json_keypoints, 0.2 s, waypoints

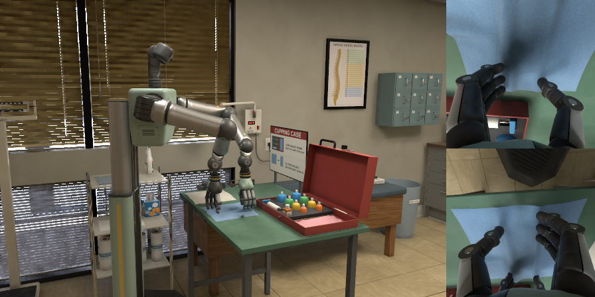R 346 15 31, -1 2 -100, -43 90 2, 56, tips 0 -39 145, 23 35 147, 0 35 147, -23 35 147. L 506 85 30, 2 -2 -100, -41 91 -2, 56, tips 0 39 145, 23 -35 147, 0 -35 147, -23 -35 147. Base. Camera 464 -1827 631, -4 99 -15, 100 4 0
{"right": {"points": [347.7, 13.1, 150.6, 362.7, -18.7, 29.8, 330.0, 49.6, 31.5], "thumb": [0.0, -38.8, 145.0], "index": [23.0, 34.7, 147.0], "middle": [0.0, 34.7, 146.9], "ring": [-23.0, 34.6, 146.8]}, "left": {"points": [504.2, 86.4, 150.5, 490.3, 119.2, 29.7, 521.8, 49.9, 31.3], "thumb": [0.0, 39.2, 144.8], "index": [23.0, -34.7, 146.8], "middle": [0.0, -34.7, 146.8], "ring": [-23.0, -34.7, 146.8]}, "base": [0.0, 0.0, 0.000]}

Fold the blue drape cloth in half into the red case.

{"right": {"points": [347.7, 13.2, 142.6, 362.3, -18.1, 21.9, 330.4, 48.9, 23.5], "thumb": [0.0, -36.8, 145.0], "index": [23.0, 35.4, 147.0], "middle": [0.0, 34.9, 146.8], "ring": [-23.0, 35.6, 146.7]}, "left": {"points": [504.8, 84.6, 142.5, 490.6, 118.2, 22.3, 521.6, 50.8, 22.7], "thumb": [0.0, 36.2, 144.8], "index": [23.0, -35.1, 146.9], "middle": [0.0, -35.1, 146.9], "ring": [-23.0, -35.1, 146.9]}, "base": [0.1, 0.0, 0.000]}
